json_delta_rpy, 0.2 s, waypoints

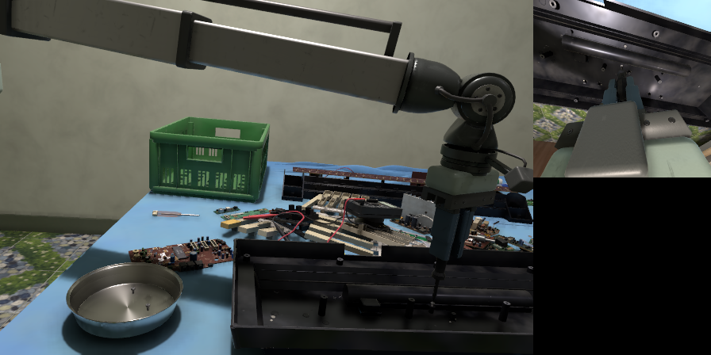R 1066 -338 114, 0 1 -100, 91 41 0, 18. Camera 746 -846 342, 9 96 -26, 99 -7 8

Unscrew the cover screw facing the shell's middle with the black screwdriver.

{"arm": {"position": {"x": -2.0, "y": 0.1, "z": 0.0}, "rotation": {"roll": 0.0, "pitch": 0.0, "yaw": -28.7}, "grip": 0.10}}
